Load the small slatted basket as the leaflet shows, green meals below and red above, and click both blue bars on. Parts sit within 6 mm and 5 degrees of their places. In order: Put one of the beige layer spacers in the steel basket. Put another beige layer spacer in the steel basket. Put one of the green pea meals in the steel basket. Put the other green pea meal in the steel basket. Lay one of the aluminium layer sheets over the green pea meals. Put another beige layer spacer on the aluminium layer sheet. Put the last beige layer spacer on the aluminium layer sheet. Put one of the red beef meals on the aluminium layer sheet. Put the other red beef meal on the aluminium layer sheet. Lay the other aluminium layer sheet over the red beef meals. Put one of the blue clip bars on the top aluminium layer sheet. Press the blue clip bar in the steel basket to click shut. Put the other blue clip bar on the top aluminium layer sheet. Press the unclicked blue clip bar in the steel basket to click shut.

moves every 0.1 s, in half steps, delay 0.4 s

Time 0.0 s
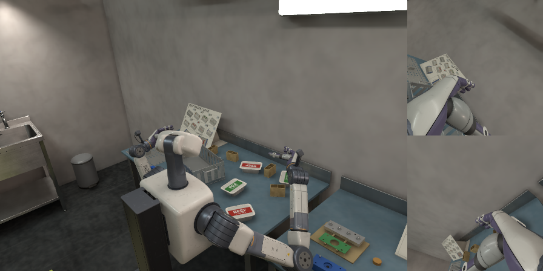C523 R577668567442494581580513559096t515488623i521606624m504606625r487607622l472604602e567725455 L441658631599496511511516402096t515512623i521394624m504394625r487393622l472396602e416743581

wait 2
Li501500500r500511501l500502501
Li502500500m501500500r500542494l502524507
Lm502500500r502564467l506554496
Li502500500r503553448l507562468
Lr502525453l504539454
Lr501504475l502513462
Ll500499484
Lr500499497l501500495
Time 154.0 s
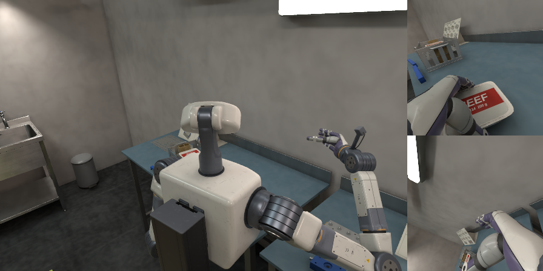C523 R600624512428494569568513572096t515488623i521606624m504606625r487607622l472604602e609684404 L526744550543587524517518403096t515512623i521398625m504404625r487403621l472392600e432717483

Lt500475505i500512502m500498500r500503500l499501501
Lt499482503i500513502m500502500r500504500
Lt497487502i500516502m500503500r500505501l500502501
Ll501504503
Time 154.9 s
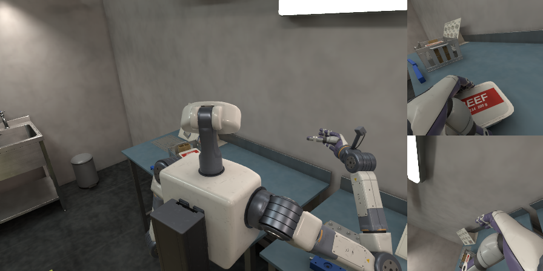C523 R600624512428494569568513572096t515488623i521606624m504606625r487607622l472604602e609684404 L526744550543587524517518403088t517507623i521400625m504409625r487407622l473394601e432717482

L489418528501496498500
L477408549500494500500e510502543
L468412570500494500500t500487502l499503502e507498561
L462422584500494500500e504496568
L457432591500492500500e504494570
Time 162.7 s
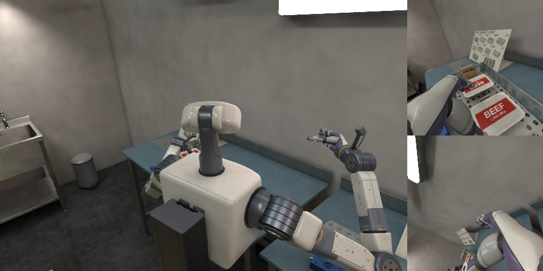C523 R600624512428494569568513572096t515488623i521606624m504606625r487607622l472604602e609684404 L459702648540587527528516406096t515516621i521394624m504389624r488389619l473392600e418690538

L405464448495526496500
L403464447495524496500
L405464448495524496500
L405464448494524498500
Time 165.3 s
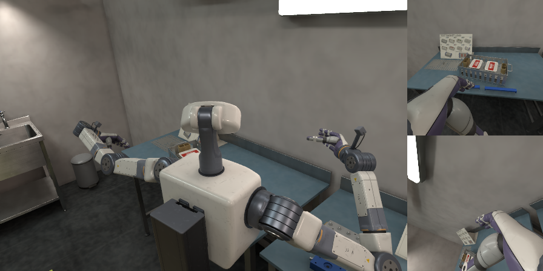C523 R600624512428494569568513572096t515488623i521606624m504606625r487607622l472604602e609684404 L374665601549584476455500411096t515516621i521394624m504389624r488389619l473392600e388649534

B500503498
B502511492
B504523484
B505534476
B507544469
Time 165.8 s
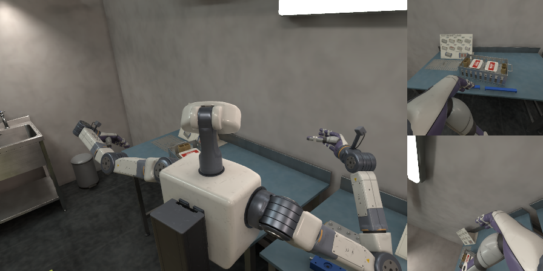C523 R600624512428494569568513572096t515488623i521606624m504606625r487607622l472604602e609684404 L374665601549584476455500411096t515516621i521394624m504389624r488389619l473392600e388648534

B507552464
B506559459
B505562457
B503564456
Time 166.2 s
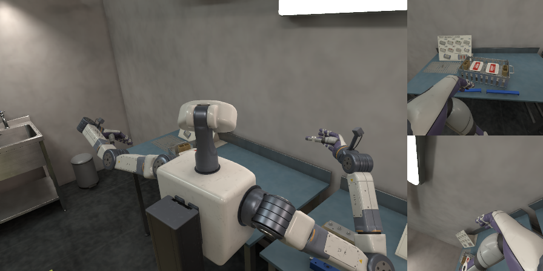C523 R597624513432494573572513568096t515488623i521606624m504606625r487607622l472604602e598684406 L376664615547584473450500414096t515516621i521394624m504389624r488389619l473392600e386648552

B500564456
L500502500 B498561458
B497555462
B496548466
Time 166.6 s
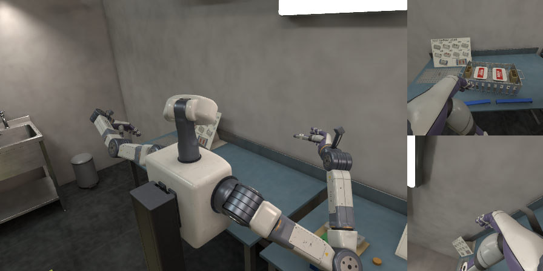C523 R589624519442494581580513558096t515488623i521606624m504606625r487607622l472604602e575684413 L382665648543584467439500421096t515516621i521394624m504389624r488389619l473392600e384648584

B496539472
B497522480
B498506488
hold
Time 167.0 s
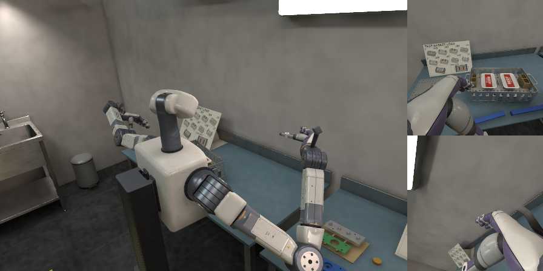C523 R578623524452494588587513548096t515488623i521606624m504606625r487607622l472604602e552684419 L389666677539584462430500429096t515516621i521394624m504389624r488389619l473392600e383648612

hold
hold
hold
hold
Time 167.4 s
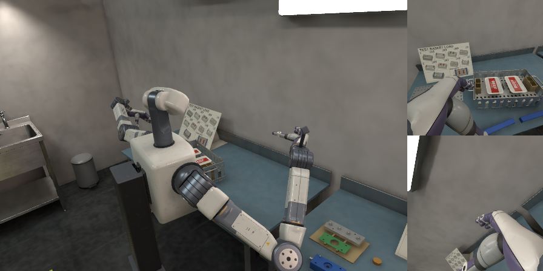C523 R575623524457495590589513543096t515488623i521606624m504606625r487607622l472604602e546684419 L394666687537584459426500433096t515516621i521394624m504389624r488389619l473392600e385648619

hold
L501496496
hold
hold
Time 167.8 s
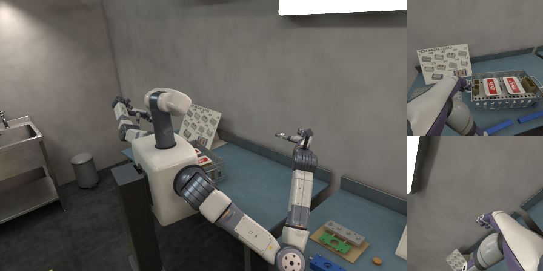C523 R576624522457494590589513543096t515488623i521606624m504606625r487607622l472604602e546684419 L396665685537584460426500432096t515516621i521394624m504389624r488389619l473392600e385648618

hold
hold
hold
R501506498e500506500 L501504498e500506500
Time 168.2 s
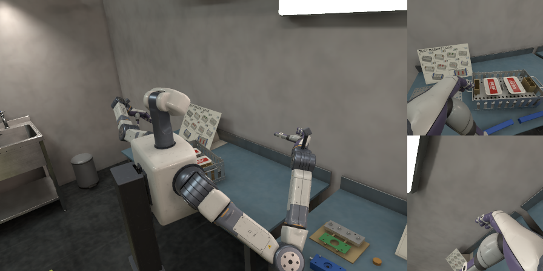C523 R576624522457494590589513543096t515488623i521606624m504606625r487607622l472604602e546684419 L395665686537584460426500432096t515516621i521394624m504389624r488389619l473392600e385648619

R501516498e500516500 L501514498e500516500
R500528500e500528500 L500526500e500528500
R499536502e500536500 L499538502e500536500
R499544502e498542499 L499546502e500544500
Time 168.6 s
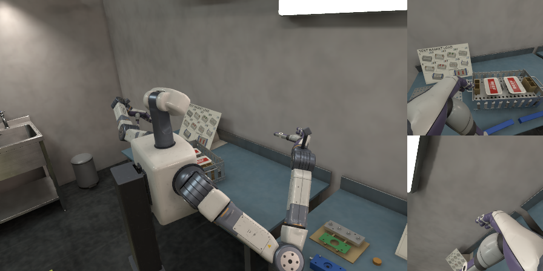C523 R575624523457494590589513543096t515488623i521606624m504606625r487607622l472604602e546685419 L395665686537584460426500432096t515516621i521394624m504389624r488389619l473392600e385648619

R500552500e494548498 L500554500e499550498
R501552498e494548498 L501552498e499550498
R501546498e498544499 L501546498e500544500
R500544500e500542500 L502542501e500542500
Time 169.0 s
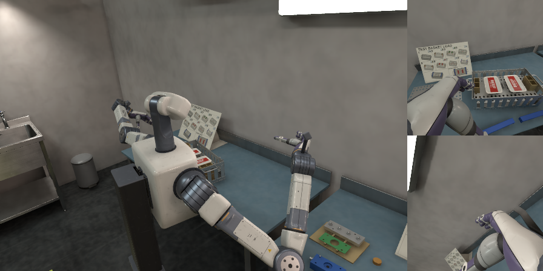C523 R575630523457494590589513543096t515488623i521606624m504606625r487607622l472604602e546691419 L395671686537584460426500432096t515516621i521394624m504389624r488389619l473392600e385655619

R499546502e500544500 L501544502e500544500
R499544502e502544501 L499542502e500544500
R500544500e502544501 L500542500e500544500
R501546498e500546500 L500546500e500546500
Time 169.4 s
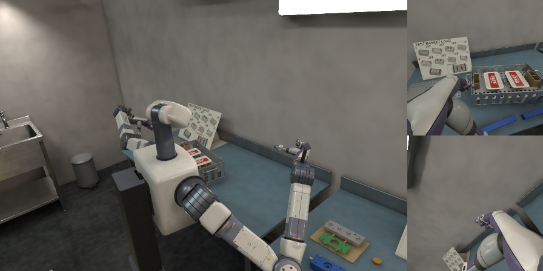C523 R575638523457494590589513543096t515488623i521606624m504606625r487607622l472604602e545698418 L395680686537584460426500433096t515516621i521394624m504389624r488389619l473392600e385662618

R501548498e498548499 L500548500e500548500
R500546500e500546500 L500546500e500546500
R499546502e500546500 L500546500e500546500
R500544500e502544501 L500544500e500546500
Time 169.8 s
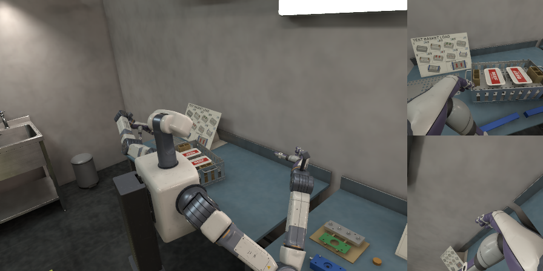C523 R575647523457494590589513543096t515488623i521606624m504606625r487607622l472604602e545707418 L395689686537584460426500432096t515516621i521394624m504389624r488389619l473392600e385671618

R500544500e502546501 L500544500e500546500
R500548500e500548500 L500548500e500548500
R502550501e500548500 L500550500e500548500
R500546500e500546500 L500548500e500548500
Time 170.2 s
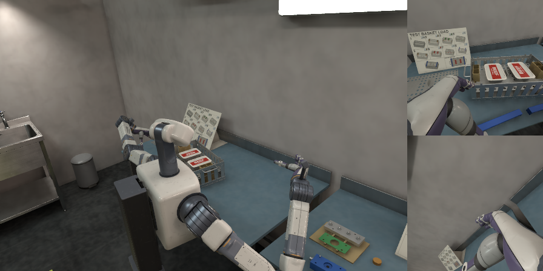C523 R575658523457494590589513543096t515488623i521606624m504606625r487607622l472604602e545719418 L395699686537584460426500432096t515516621i521394624m504389624r488389619l473392600e385683618

R500546500e500546500 L500546500e500546500
R500546500e500546500 L500546500e500546500
R500546500e500546500 L500544500e500546500
R500546500e500546500 L500544500e500546500
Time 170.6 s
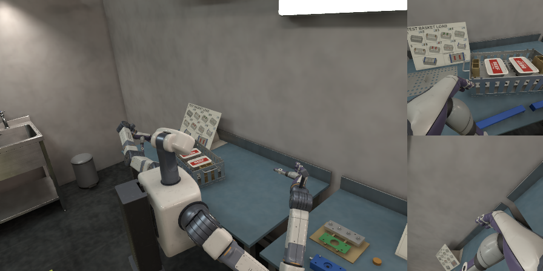C523 R576667523457494590589513543096t515488623i521606624m504606625r487607622l472604602e545728418 L395709686537584460426500433096t515516621i521394624m504389624r488389619l473392600e385692618

R500544500e500544500 L500544500e500546500
R500540500e502544501 L500542500e500544500
R500532500e507540504 L500534500e501540502
R500522500e507528504 L500522500e501528502
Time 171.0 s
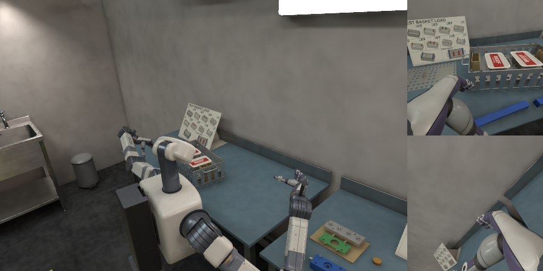C523 R575675523457494590589513543096t515488623i521606624m504606625r487607622l472604602e545735418 L395717686537584460426500432096t515516621i521394624m504389624r488389619l473392600e385699618

R500512500 L500512500
hold
hold
hold
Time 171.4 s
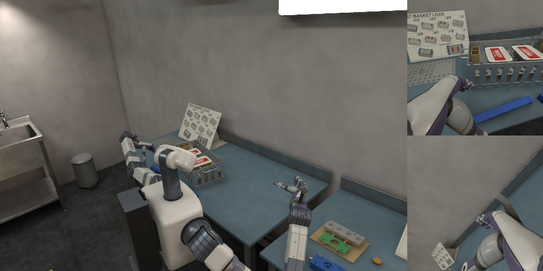C523 R575684523457494590589513543096t515488623i521606624m504606625r487607622l472604602e546745419 L395725686537584460426500432096t515516621i521394624m504389624r488389619l473392600e385709619

hold
Ll499497498
hold
Lt500499500i501497499m501501500r500513502l499500500
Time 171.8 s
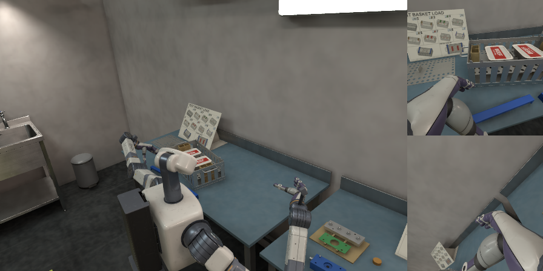C523 R575684523457494590589513543096t515488623i521606624m504606625r487607622l472604602e546745419 L395726686537584460426500432096t515516621i521394624m504389624r488389619l473392600e385709619

Lt500498501i502499500m502502501r500542496l502528509
Lt500497501i503500500m502504501r501566470l506560498
Lt500497502m502504502r502556452l507567469
Lr502528452l504542454
Lr500506473l502514466
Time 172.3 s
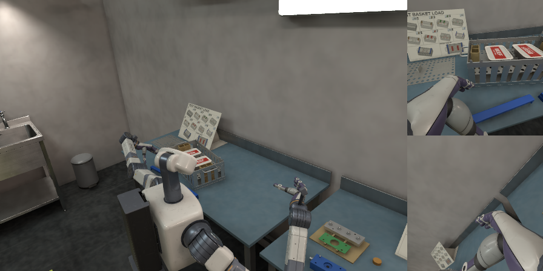C523 R575685523457494590589513543096t515488623i521606624m504606625r487607622l472604602e546745419 L395726686537584460426500432096t515515621i521393624m504390624r488396621l472391599e385709619

Lr501500491l500500487
Lr500500498l501500498
Lr501500499l501500498
hold
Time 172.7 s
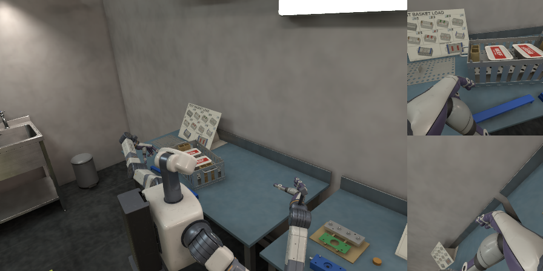C523 R575685523457494590589513543096t515488623i521606624m504606625r487607622l472604602e546745419 L395726686537584460426500432096t515513623i524394624m506394626r490460572l478462569e385709619

Lt500485501i500515501m500510499r500500499l500499497
L498500499t500483501i500516501m500512499
Li500514501m500511500
Lt499488500i500512500m500513500
Lt499485500i500512500m500513500
Lt500485500i500511500m500512500
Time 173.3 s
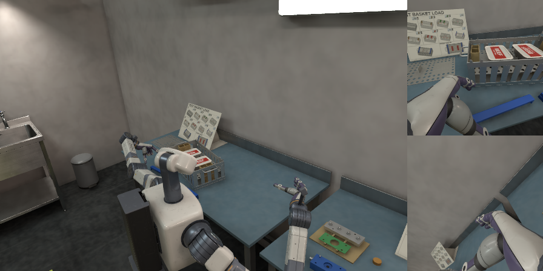C523 R575685523457494590589513543096t515488623i521606624m504606625r487607622l472604602e546745419 L395726686537584460426500432089t515505624i524402625m506399625r490460566l479461561e385709619

Lt500488500i500512500m500512500
Lt500498500i500505500m500512500
Lt500499500i500505500m500505500
Lt500498500i500502500m500504500
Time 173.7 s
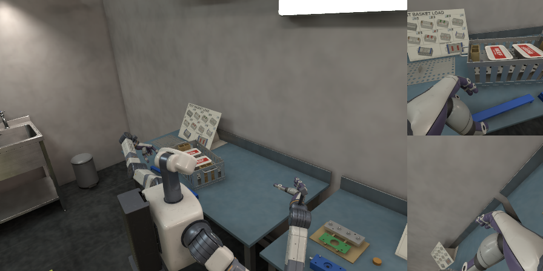C523 R575685523457494590589513543096t515488623i521606624m504606625r487607622l472604602e546745419 L395726686537584460426500432055t515487624i524419625m506415625r490460566l479461560e385709619

Li500503500m500500499r500500499l500500499
Lt501491499i499506499m500504499r500500498l500500498
L501514498t500497500i500502500m500502500r500499500l500500499
L507538492500498500500t501491498i500504499m500505499r500499499l501500499
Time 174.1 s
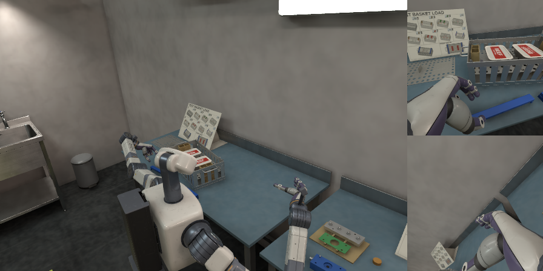C523 R575685523457494590589513543096t515488623i521606624m504606625r487607622l472604602e546745419 L395726686537584460426500432039t515481624i524427626m506426625r490460566l479461560e385709619

L510560488t500503501i500497501m500500501r500500501l501500501
L509568490i500497500
L506562495l500500501
L502552499m500499500
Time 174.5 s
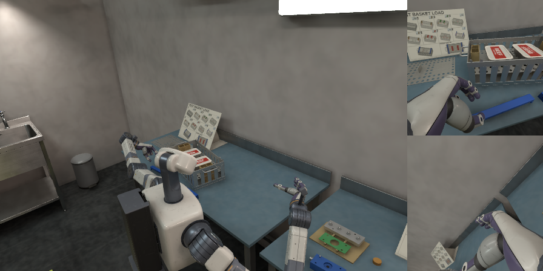C523 R575685523457494590589513543096t515488623i521606624m504606625r487607622l472604602e546745419 L395728686537584460426500432029t515474624i523431625m506429625r490460565l478461559e384712618

L500538500500500500500t500501500
hold
L500506500
hold
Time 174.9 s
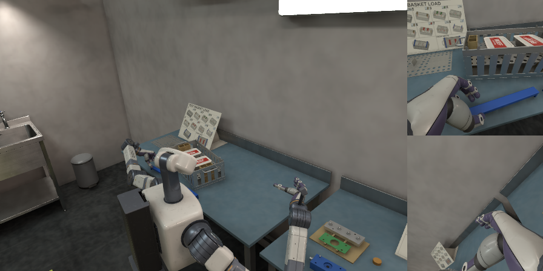C523 R575685523457494590589513543096t515488623i521606624m504606625r487607622l472604602e546745419 L396739684537584460427500432032t515477625i524429625m506429625r490460566l479461559e383720615

Lt500494499i500504500m500505500
hold
Lt500494500i500504500
Li500504500m500505500
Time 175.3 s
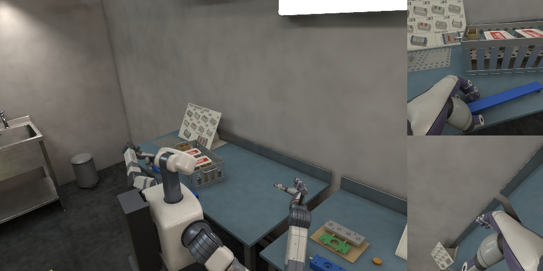C523 R575685523457494590589513543096t515488623i521606624m504606625r487607622l472604602e546745419 L397744684537584460427500432034t515477625i524428625m506429625r490460566l479461560e384722614

Lt500497500i500504500m500505500
Lt500496500i500504500
Lt499500500i500504500m500499500
Li500505500m500499500
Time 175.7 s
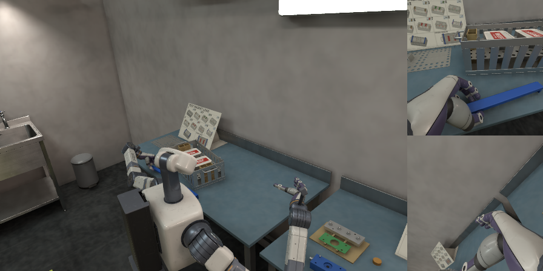C523 R575685523457494590589513543096t515488623i521606624m504606625r487607622l472604602e546745419 L397744684537584460427500432023t515471624i524433625m506434625r490460566l479461560e384722614

Lt500496499i500501500m500503499
L500500500t501487497i499503499m500507498r500500498l500500498
Lt502480494i499506498m500509497r500500497
Lt502480493i499508497m499509496l501500497
Li499509497m499510496r500500497
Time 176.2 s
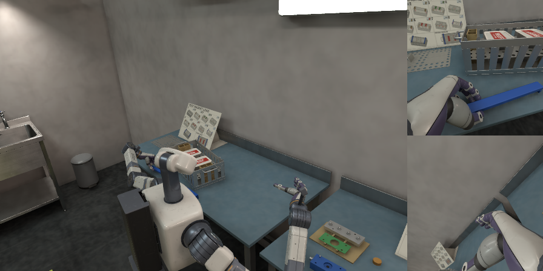C523 R575685523457494590589513543096t515488623i521606624m504606625r487607622l472604602e546745419 L397744684537584460427500432020t515472625i524437626m506435625r490460566l479461560e384722614

Lt501482494r500500497l501499497
hold
Lr500500497l500500498
Ll500500498
